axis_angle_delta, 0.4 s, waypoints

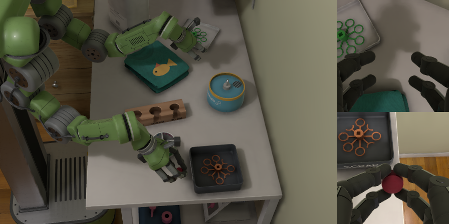R 471 -441 126, 56 -13 -82, -10 -99 9, 2, tips 19 -9 146, 18 9 146, -18 9 147, -18 -10 146. L 616 103 105, 51 34 -79, 45 -89 -9, 46, tips 18 31 147, 18 -31 147, -18 -31 147, -18 31 146. Base. Camera 338 -1174 1350, 8 62 -78, 99 -13 1

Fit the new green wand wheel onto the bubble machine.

right position: 0.0 0.0 0.0; gripper: 0.3; thumb: -0.1 0.0 0.0; index: 0.0 0.0 0.1; middle: 0.0 0.0 0.0; ring: 0.0 0.0 0.0
left position: 1.9 14.0 -2.1; rotation: 0.12 -0.34 0.93 27.3; gripper: 4.6; thumb: 0.0 0.0 0.0; index: 0.0 -0.1 0.0; middle: 0.0 0.0 0.0; ring: 0.0 0.0 0.0
